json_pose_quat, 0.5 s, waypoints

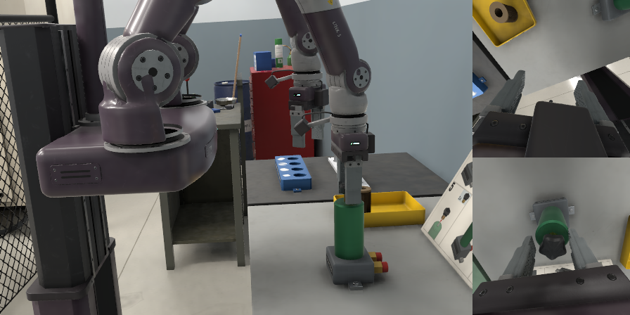R 405 1 176, 0 0 -100, -4 100 0, 54. L 355 226 238, 0 0 -100, -57 -82 0, 82. Base. Camera 216 -947 496, -3 97 -24, 100 1 -6
{"right": {"position": [0.405, 0.001, 0.176], "rotation": [0.002, -0.019, 1.000, 0.001], "gripper": 0.054}, "left": {"position": [0.355, 0.226, 0.238], "rotation": [0.000, -0.954, 0.301, 0.002], "gripper": 0.082}, "base": [0.000, 0.000, 0.000]}

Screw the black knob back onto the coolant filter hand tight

{"right": {"position": [0.406, 0.002, 0.177], "rotation": [0.000, -0.578, 0.816, -0.001]}}
